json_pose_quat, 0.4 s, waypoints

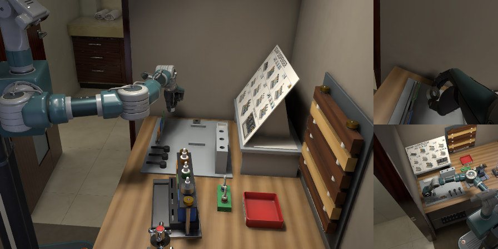R 581 238 97, 0 0 -100, 48 88 0, 28, tips 15 25 124, 23 69 125, 6 69 125, -10 42 56, -22 42 51. Base. Camera 374 -1135 750, 18 86 -47, 98 -19 2
{"arm": {"position": [0.581, 0.238, 0.097], "rotation": [0.000, 0.248, 0.969, 0.002], "gripper": 0.028, "thumb": [0.015, 0.025, 0.124], "index": [0.023, 0.069, 0.125], "middle": [0.006, 0.069, 0.125], "ring": [-0.010, 0.042, 0.056], "little": [-0.022, 0.042, 0.051]}, "base": [0.000, 0.000, 0.000]}

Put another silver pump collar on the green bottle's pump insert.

{"arm": {"position": [0.577, 0.138, 0.139], "rotation": [0.002, 0.198, 0.980, 0.003], "gripper": 0.013, "thumb": [0.017, 0.049, 0.117], "index": [0.022, 0.058, 0.123], "middle": [0.005, 0.056, 0.121], "little": [-0.022, 0.042, 0.050]}}
